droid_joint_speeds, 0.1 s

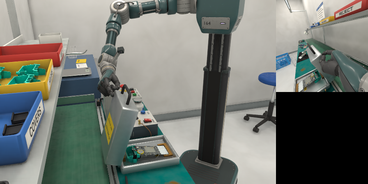R joints 83 54 -123 79 -128 -23 -93, 636 -194 216, 15 77 -62, 97 -1 23, 0, tips 33 78 94, 29 110 121, 5 40 64, -10 37 59, -22 37 54. Torso joints 793. Camera 1341 334 568, -79 -50 -36, -52 85 -3

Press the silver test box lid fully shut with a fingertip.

[-0.04, 0.04, 0.07, 0.10, 0.04, 0.07, -0.09, 1.00, 0.000, 0.000, 0.000, 0.000, 0.000, 0.000, 0.000, 0.000, 0.000, 0.000, 0.000, 0.000, 0.000, 0.000, 0.000, 0.000]
